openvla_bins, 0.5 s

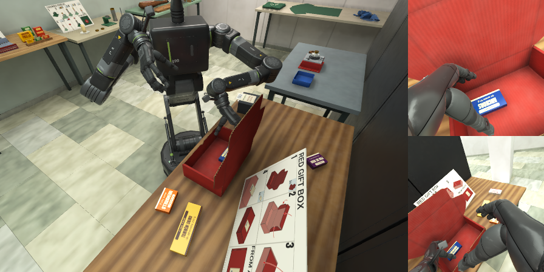R -119 -213 675, 75 54 39, -20 74 -65, 96, tips 15 -12 123, 21 106 124, 4 106 125, -13 107 122, -28 104 102. L 105 7 838, -12 89 43, -82 -34 46, 96, tips 15 13 123, 21 -101 126, 4 -107 125, -12 -107 122, -28 -101 104. Base. Camera 712, -1 -70 -71

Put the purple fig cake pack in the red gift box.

129 128 128 128 128 128 255 128 128 128 128 128 128 128 128 128 128 128 128 128 128 128 194 56 188 113 105 105 255 128 128 128 128 128 128 128 128 128 128 128 128 128 128 128 128 128 128
